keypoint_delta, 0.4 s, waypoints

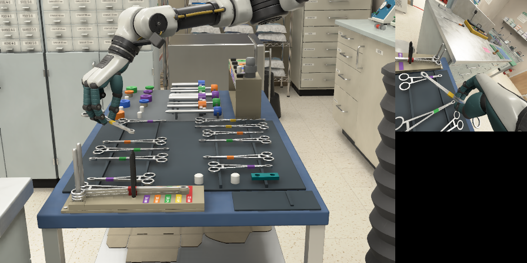R -207 310 1075, 0 100 0, -76 0 -65, 8, tips 15 35 125, 23 58 125, 7 59 126, -10 43 56, -22 42 51. Base. Camera 426, 0 31 95, 100 1 0

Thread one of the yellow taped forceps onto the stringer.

R529482457485499502519499499t502517494i499493498m499491496r500500500l500500500 B500500500
